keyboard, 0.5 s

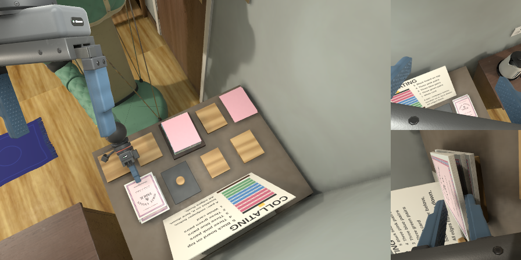R -215 1007 191, 42 40 -81, -18 92 36, 24. L -154 269 113, 11 69 -72, -97 21 6, 110. Base. Camera 1859, 2 93 38, 100 -2 0

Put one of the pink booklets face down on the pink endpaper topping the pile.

R> r11 k3 l1 x24
